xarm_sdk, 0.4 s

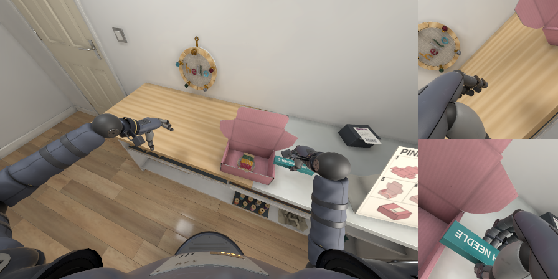R 424 -348 121, 7 -3 -100, 93 -35 7, 29, tips 15 23 125, 21 68 126, 4 68 125, -12 68 122, -27 64 109. L 525 209 168, 14 -10 -99, -81 57 -17, 96, tips 15 12 123, 21 -106 124, 4 -107 125, -13 -107 121, -28 -104 102. Base. Head 0 50. Camera 127 0 632, 64 0 -77, 0 -100 0
right.set_servo_cartesian([424.4, -347.5, 121.3, 175.8, 0.4, 69.3])
right.set_gripper_position(259)
right.move_thumb(15.0, 23.4, 124.5)
right.move_index(21.3, 67.6, 125.7)
right.move_middle(4.2, 67.7, 124.8)
right.move_ring(-12.2, 67.8, 121.9)
right.move_little(-27.5, 63.8, 109.3)
left.set_servo_cartesian([524.8, 209.2, 167.7, -170.1, -0.2, -125.1])
left.set_gripper_position(850)
left.move_thumb(15.4, 12.1, 122.7)
left.move_index(20.9, -105.7, 124.2)
left.move_middle(3.8, -106.8, 125.2)
left.move_ring(-12.6, -107.2, 121.3)
left.move_little(-28.1, -104.2, 102.3)
base.move(0.0, 0.0, 0.0)
head.move(0.1, 50.0)

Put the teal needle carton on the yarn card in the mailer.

right.set_servo_cartesian([459.0, -257.7, 119.8, 176.1, -0.1, 70.6])
right.set_gripper_position(128)
right.move_thumb(15.4, 35.8, 121.7)
right.move_index(20.7, 61.3, 124.3)
right.move_middle(4.4, 64.5, 124.3)
right.move_ring(-12.7, 66.1, 121.7)
right.move_little(-27.0, 64.1, 109.3)
left.set_servo_cartesian([525.3, 209.1, 167.3, -170.1, -0.2, -125.1])
left.move_thumb(15.4, 12.8, 122.9)
left.move_index(20.8, -105.7, 124.4)
left.move_middle(3.7, -107.4, 125.4)
left.move_ring(-12.5, -106.9, 121.1)
left.move_little(-28.2, -104.3, 102.5)
head.move(0.2, 50.0)
